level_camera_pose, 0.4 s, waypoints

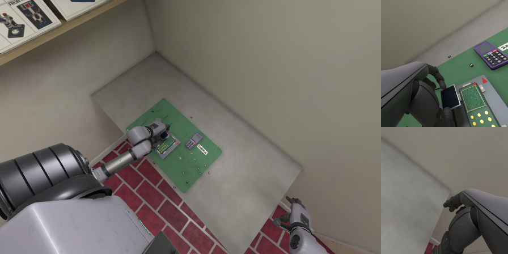R 416 758 -90, 0 100 0, 70 0 71, 96, tips 15 -12 123, 26 105 124, 5 106 125, -16 106 122, -40 102 103. L -161 822 290, 4 100 -2, -56 0 -83, 24, tips 15 -19 109, 23 -72 110, 5 -45 64, -12 -42 57, -28 -39 52. Base. Head 45 68. Camera 889, 0 92 38, 100 0 0
R604689228500600500570500571096t500500500i500500500m500500500r500500500l500500500 L460705323504600498444500417024t500500500i500500500m500500500r500500500l500500500 B500500500 E500500

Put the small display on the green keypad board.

R604690228500600500570500571096 L466713317504600497438500421008t500495499i500504498
